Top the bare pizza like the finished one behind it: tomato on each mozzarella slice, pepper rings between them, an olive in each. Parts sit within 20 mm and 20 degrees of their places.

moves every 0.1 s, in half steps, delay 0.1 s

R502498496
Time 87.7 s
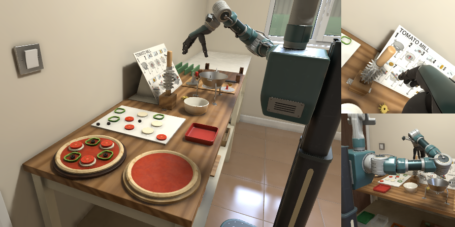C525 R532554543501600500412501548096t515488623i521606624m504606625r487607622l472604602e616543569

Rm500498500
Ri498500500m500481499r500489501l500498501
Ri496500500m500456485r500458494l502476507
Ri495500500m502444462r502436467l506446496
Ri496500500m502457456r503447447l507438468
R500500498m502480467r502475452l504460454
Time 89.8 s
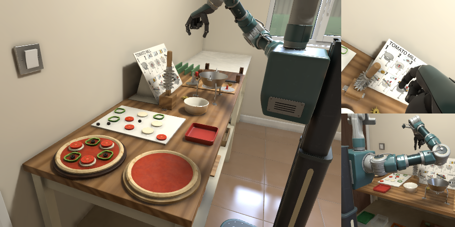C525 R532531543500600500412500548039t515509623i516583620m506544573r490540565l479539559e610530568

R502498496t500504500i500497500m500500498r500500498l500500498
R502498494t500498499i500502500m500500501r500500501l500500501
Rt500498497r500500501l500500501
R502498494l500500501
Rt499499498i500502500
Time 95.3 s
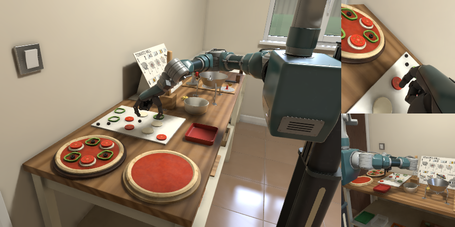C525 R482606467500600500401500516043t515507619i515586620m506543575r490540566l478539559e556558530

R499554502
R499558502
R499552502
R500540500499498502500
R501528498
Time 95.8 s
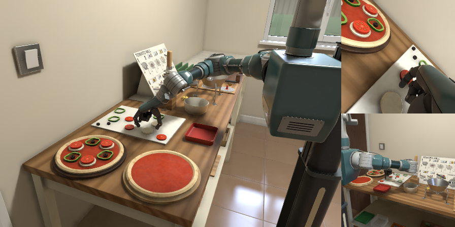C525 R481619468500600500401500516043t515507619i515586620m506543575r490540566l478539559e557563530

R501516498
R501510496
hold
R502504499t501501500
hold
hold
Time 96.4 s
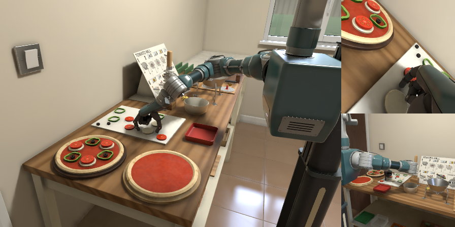C525 R481622468500600500401500515043t514507619i515586620m506543575r490540566l478539559e557565529

R501498498
R500494498
hold
hold
hold
hold
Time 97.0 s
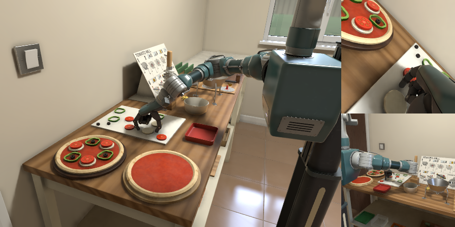C525 R481621468500600500401500515042t515507619i515586620m506543575r490540566l478539559e557565530

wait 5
R501506498t500504493i500495492
R501512498t500505492
R501514498i500496492
R502510499t501505493i501496494
R502506499t501505495i501495496
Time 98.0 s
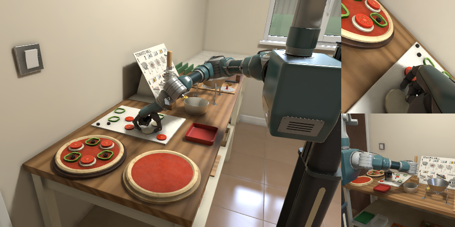C525 R481623468500600500401500515035t515512611i515581612m506543575r490540566l478539559e558566529

Ri501495497
R501500498t500505498i500496499
Rt500501500i500499500
Rt500503499i501496499m500500498r500500498l500500499
Rt500505499i501494498m500500497r500500497l501500497
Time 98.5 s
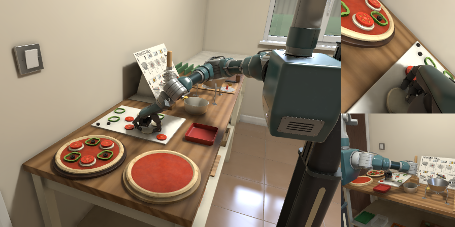C525 R481624468500600500401500515028t516517607i516577608m506543575r490540566l478539559e558566529

hold
Rm500500497r500500497
Rm500500497r500500497l501501498
Rm500500497l501500498
Rm500500497r500500497l500500498
Rm500500497l500500498
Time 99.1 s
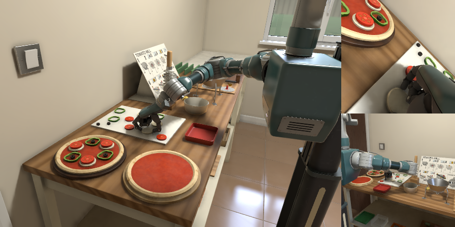C525 R481624468500600500401500515027t516518607i516576607m506544569r490540561l479540555e558566529

R501494498
R501486496m500500497r500501497l500501498
R502474492
R504464485502496501500
R504458460500492500500m500501498r500501498l500501499
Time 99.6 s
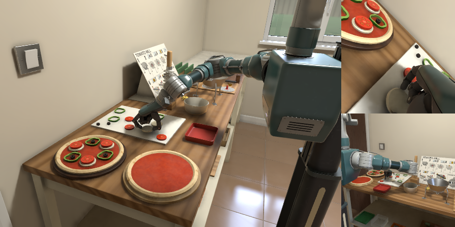C525 R481621468500600500401500515027t516518607i516576607m507544565r490541558l479541552e557565529

R505458433500488500500
R506464406500484500500
R508472390502480500500m500501499r499502499l500501499
R507480384500478500500
R510490383501476498500
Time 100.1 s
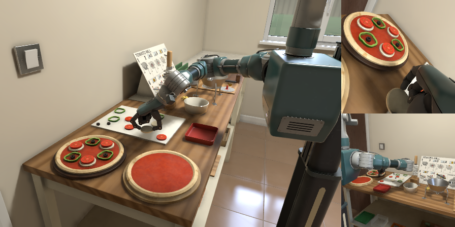C525 R482612447499600500400499501028t516518607i516576607m506545563r490543556l478542551e547564523

R510498383501476498500
R508502382500476500500
R507508384499478502500
R508516390499480502500
R507526409500484500500
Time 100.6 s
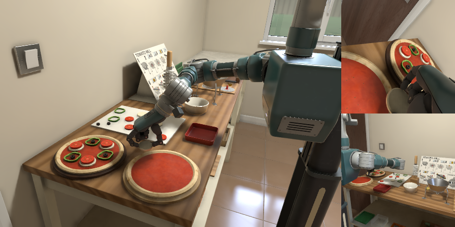C525 R484612417500600500402500481028t516518607i516576607m506545563r490543556l478542551e530566505

R505532431498490499500
R504534462498494499500
R504532486
R501524498
R502516499
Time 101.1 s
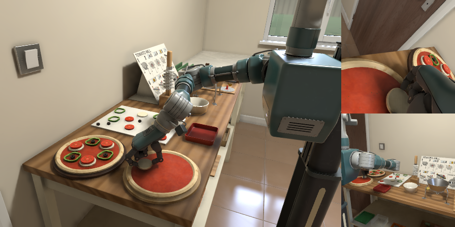C525 R485620405500600500404500474028t516518607i516576607m506545563r490543556l478542551e525571494

hold
hold
R500500498
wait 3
R502498499t500502499i500497499
R502496499t501500500i500499500
R501492498t500499500i500501500
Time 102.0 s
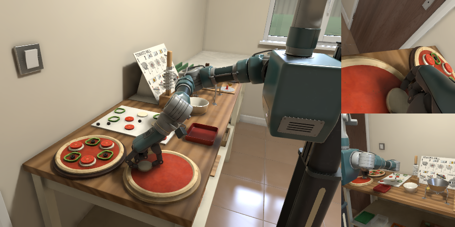C525 R485622405500600500404500474028t516518607i516576607m506545563r490543556l478542551e525572494

R501488498t499498500i500502500
R502480499t499497501i500503502
R502470501t499493507i499506508m500499504r500499502l500499501
R504462517502504501500t499491512i499508512m500499506r500498506l501498505
R505458538502506501500t499493510r500498504l501497505
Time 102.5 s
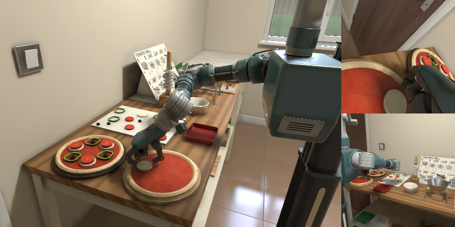C525 R485618406500600500404500474033t516514609i516580610m506545563r490543556l478542551e525569495

R507464568500510500500m500500506r501497504l500499504
R507472593500514500500t499499501m500500505r501498504l500500502
R508482605500518500500m500499505l500500502
R507488607500520500500r500500502
R507492607500520500500r499501503l501499503
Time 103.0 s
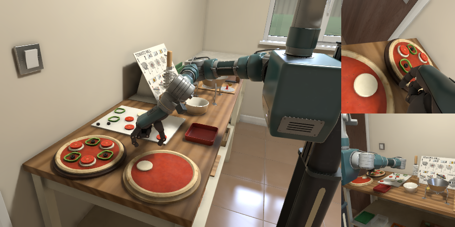C525 R486609425500600500401500484043t515507619i515586620m506544573r491539563l478540557e533564509

R507494607500522500500t501500500
R509498608500522500500
R509502608502522499500
R509508608502520499500
R508510605500520500500
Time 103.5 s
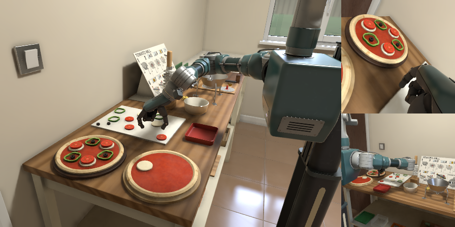C525 R488609453500600500400500503042t515507619i515586620m506543574r490540566l479539560e551561527

R508514603500520500500
R507518599502518501500
R506524582502512501500
R505526561502510501500
R503524536
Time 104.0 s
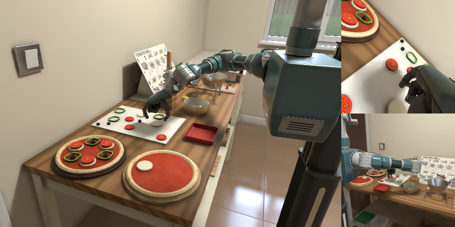C525 R489613479500600500402500519042t515507619i515586620m506543574r490540566l479539560e570559536

R502524517500504500500
R502518507
R502512501
hold
R501502496
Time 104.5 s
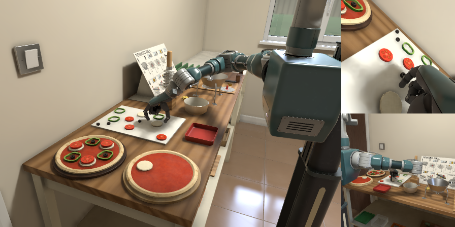C525 R490618485500600500402500522042t515507619i515586620m506543574r490540566l479539560e574560537

hold
hold
R503514497t500502497i500497496
R503528497t500505492i500495492
R501530496
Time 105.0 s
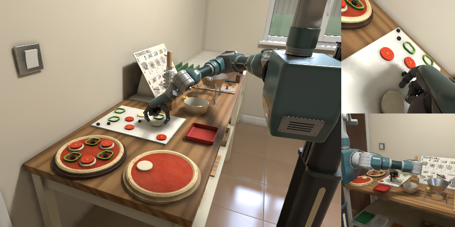C525 R490621485500600500402500522040t515509617i515584618m506543574r490540566l479539560e574561537

R501518496t500504493i500496493
Rt501505495i501496495
R502502499t501505496i501496496
R501500498t501505497i501496498
Rt500503499i500499500
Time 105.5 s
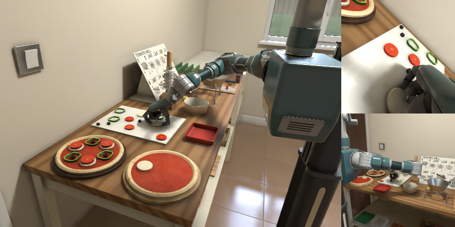C525 R490624485500600500402500522029t516516607i516577608m506543574r490540566l479539560e573562537

Rt500501500r500500499
Rt499503500i500496499m500500497r500500497l500500498
Rt500502500l501500497
Rt500504499i501495498m500500497r500500497
Rt501506498i501494498m500500497r500500497l501501497
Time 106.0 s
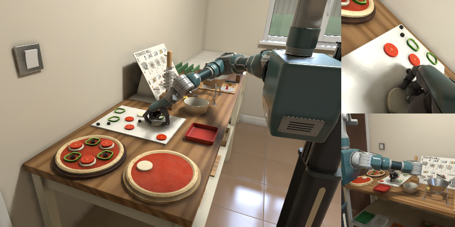C525 R490624485500600500402500522028t516517607i516577608m506543571r490540564l479539557e573562537

Rm500500497r500500497
Rm500500497r500500497l500500498
Rm500500497r500500497l500500498
R501492498
R501484496t499504499m500500497r500501497l500501498
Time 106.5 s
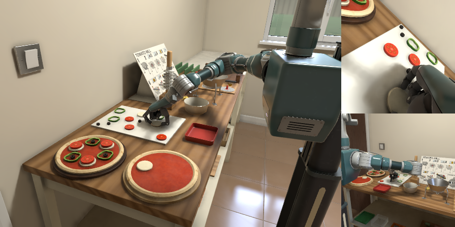C525 R490624485500600500402500522027t517518607i516577608m507543567r490540559l479540554e573562537

R504474493
R506466483500496500500
R513460458500492500500m500501498r500501499l500501498
R520460431500488500500
R526466408500484500500
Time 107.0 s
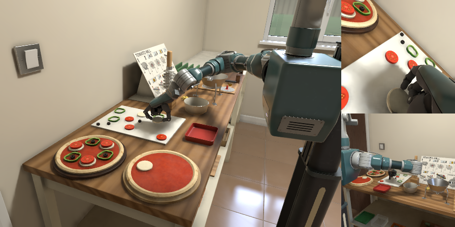C525 R491617479500600500402500518027t516518607i516577607m507544564r490541557l478541552e572561537

R529474394500482500500m500501499r500501499
R531482386500480500500
R532486384500478500500
R534492385500476500500
R533496387500476500500
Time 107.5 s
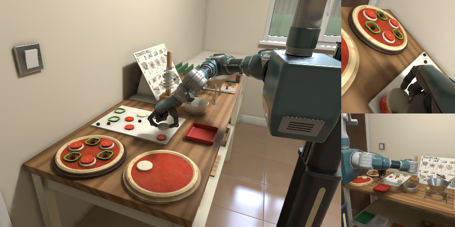C525 R499611452500600500400500501028t516518607i516577607m506545563r490542556l478541551e558563530

R533502387501476498500
R532506384500476500500
R532512384500478500500
R532516391500482500500
R527524410500486500500
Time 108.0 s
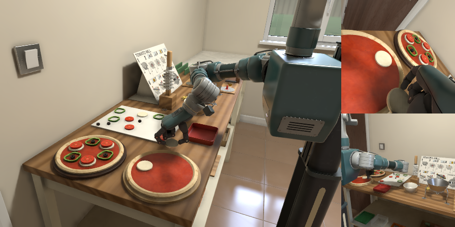C525 R507613423500600500402500480028t516518607i516577607m506545563r490542556l478541551e538570513

R522530431500490500500
R512534462500494500500
R504532485
R501524498
R502516499
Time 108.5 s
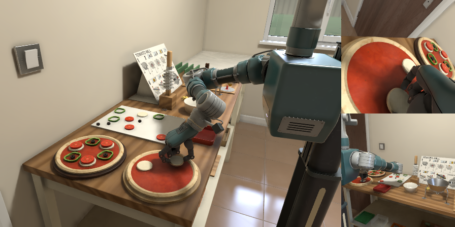C525 R511620411500600500403500474028t516518607i516577607m506545563r490542556l478541551e531576501

hold
R501502496
R500500498
hold
Rt500503499i501495499r500501500
Rt500501500i500498500
R502496499t500499500i500501500r500499500
R502492499i500502500r500499500
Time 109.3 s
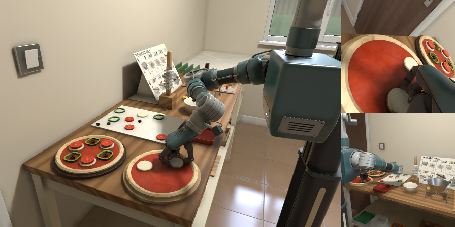C525 R510622411500600500403500474028t516518607i516577608m506545563r490543556l478541551e532577501

R501488498t499498501i499503502
R501480496t499494505i499505506m500499503r500499502l500499501
R500470500t499490512i499508512m500499506r500499506l501498505
R494462517500504500500r500499505l500499504
R483462541500510500500m500500506l500499503
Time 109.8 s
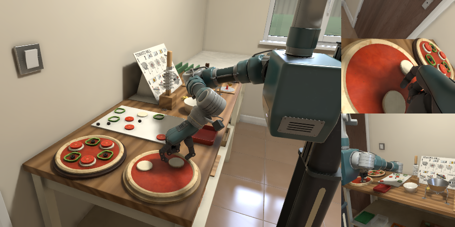C525 R510617412500600500403500474039t515510615i515585617m506544566r491540560l478540553e531575501

R474466568500516500500t499499502i500500501m500500506r500500502l500499504
R467474589500520500500t499500500l501499504
R460482597500524500500t500500499r500500502l501500504
R460486599500526500500t501500500m500500502r500500502
R459490601502528500500
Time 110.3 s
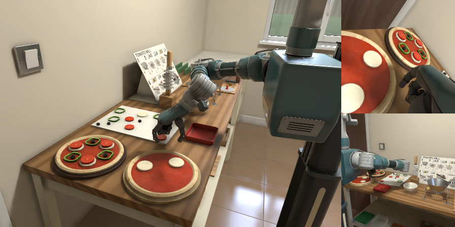C525 R502610432500600499400500491043t515507618i515586620m506544573r491540563l479539559e539567515

R458492601502530500500r499500502
R459496601500530500500
R459496601500530500500r500500502
R459500601500532500500r500500501
R459500601502532501500
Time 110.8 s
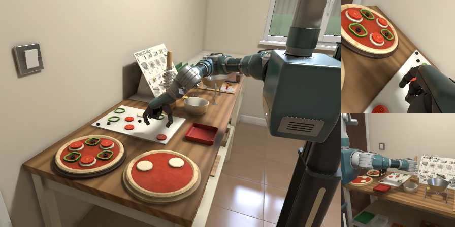C525 R491608459500600500401500517042t515508619i515586620m506544575r490540566l479539559e553562528

R459502601502532501500
R460504599502530501500
R460508599500530500500
R460510599500528500500
R460514597499526502500
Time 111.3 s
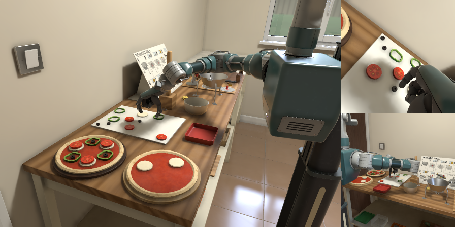C525 R480610486501600500410501544043t515508619i515586620m506544575r490540566l479539559e562560533

R463516594501524502500
R470520577502518501500
R477522558502514501500
R485524535
R493522519500506500500
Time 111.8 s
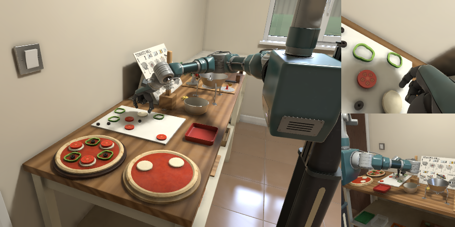C525 R471615507500600500419500559043t515508619i515586620m506544575r490540566l479539559e564561534

R498516506
R500510500
R501504498501500502500
hold
hold
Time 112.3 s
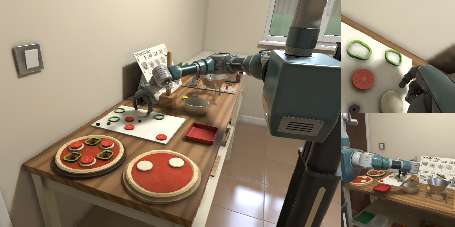C525 R471619508500600500420500560043t515508619i515586620m506544575r490540566l479539559e564562533

hold
R501516496t500504493i500495493
R501530496t500505492
R501530496t500504492i500496492
R501516498t501504493i501496493
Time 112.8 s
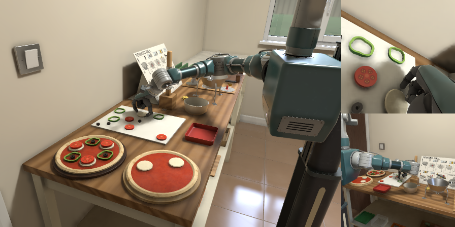C525 R471623508500600500420500560036t515512613i515581613m506544575r490540566l479539559e564564533

R502508499t501504495i501496495
Rt500504496i501496497
Rt500505498i500496499
Rt500502500i500499500
Rt500502500i501497499m500500499r500500499
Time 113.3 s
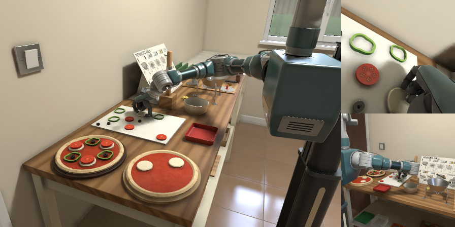C525 R471624508500600500420500560029t516517607i516577608m506544575r490540566l479539559e564565533

Rt500504499i501494498m500500497r500500497l500500497
hold
Rt500505499m500500497r500500497l501500497
Rm500500497r500500497l501501498
Rm500500497l501501498
Rm500500497r500500497l500500498
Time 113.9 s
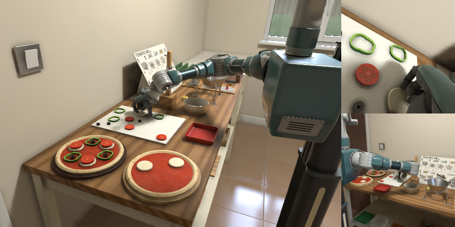C525 R471625508500600500420500560028t516518607i516577607m506544571r490540562l479540556e564565533

Rm500500497r500500497l500500498
R501492496
R501484496m500500497r500501497l500501498
R503474490500498500500
R507468479500496500500m500500497l500501498
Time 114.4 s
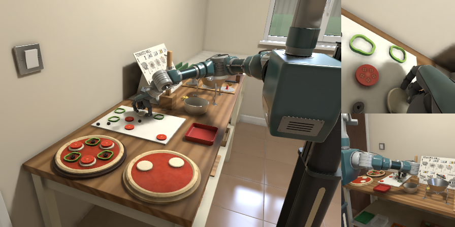C525 R471623508500600500420500560028t516518607i516577607m507544566r490540558l479540553e564564533

R514464454500492500500
R519464428500490500500m500501498r500501499l500501499
R523470405500486500500
R526478393500482500500
R530482386501478498500r499502499
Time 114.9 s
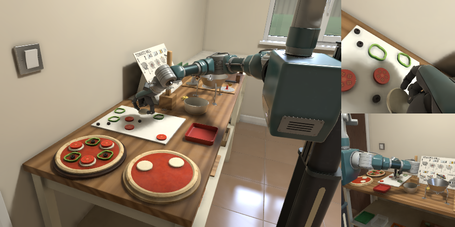C525 R474615495500600500416500554028t516518607i516577607m507545563r490542556l478542551e562562532

R530486386501478498500
R530488386500476500500
R530492386500476500500
R530494386500476500500
R530496384500474500500
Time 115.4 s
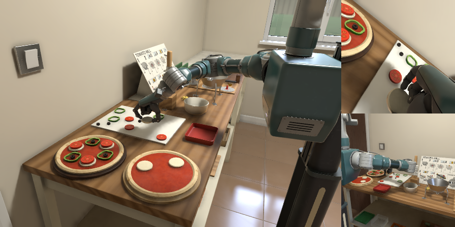C525 R481612466500600500407500536028t516518607i516577607m507545563r490543556l478542551e551564526

R530496384500474500500
R528496383500474500500
R530500386500474500500
R530502386500474500500
R530502386501476498500
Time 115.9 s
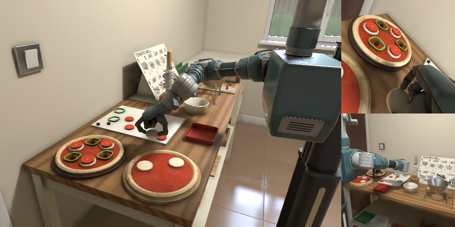C525 R489611436500600500401499513028t516518607i516577607m507545563r490543556l478542551e537568513

R530504384499476498500
R530506386498478499500
R530508386500478500500
R529512388500480500500
R528514392500482500500
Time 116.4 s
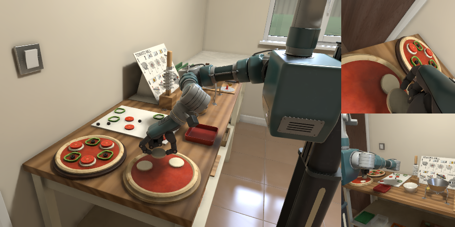C525 R496613407500600500400500492028t516518607i516577607m507545563r490543556l478542551e524570492

R524520407499486502500
R519526426499490502500e491522440
R513530458498494499500
R506530485
R501524498
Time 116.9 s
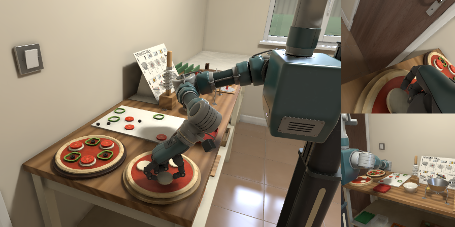C525 R501618386500600500402500481028t516518607i516577607m507545563r490543556l478542551e519574474

R500516500
hold
hold
hold
R502498500t500502500i500497500
R502496500t499500500i500499500
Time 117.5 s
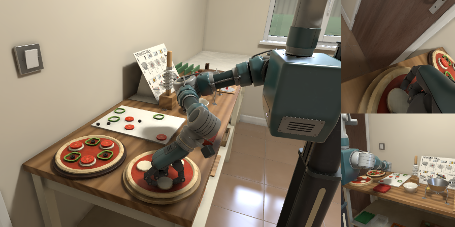C525 R501622386500600500402500481028t516518607i516577607m507545563r490543556l478542551e520576474

R502492499t500499500i500501500
R502488499t500498500i500502500
R501478498t500497501i499503502
R501468502t499495505i499505506m500499504r500499502l500499501
R501460519502502501500m500498507r500498506l501498505
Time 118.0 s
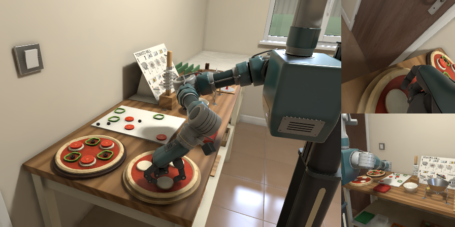C525 R501619386500600500402500481031t516516607i516578608m507545563r490543556l478542551e519575474

R499458543502506501500m500498507r500498504l500499503
R495464575500510500500t500499502m500500506r500497504l501498505e514484566
R495474598500512500500m500500505r500498504l501499504e526490589
R494482610500514500500l501499504e538492601
R494488612500516500500e546490601
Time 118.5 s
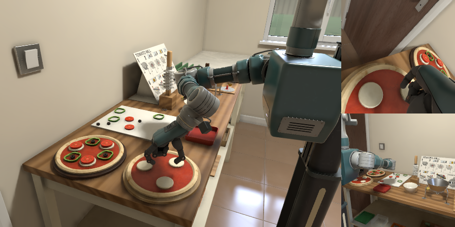C525 R500610400500600500401500487036t515511613i515582613m507543572r490539562l478539557e521570487

R494496612500518500500r500500502l500500502
R494500610502518500500
R492504610502518500500r500501501
R492510610502516500500r500501501
R493518608500516500500
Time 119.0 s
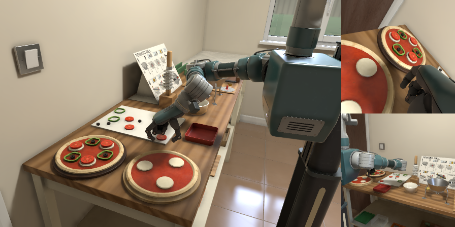C525 R498609430500600500400500502036t515512613i515582613m506543574r490539565l478539560e536567511

R494522602500514500500
R495528583500512500500
R496532563502508501500
R497532536502506500500
R499528518
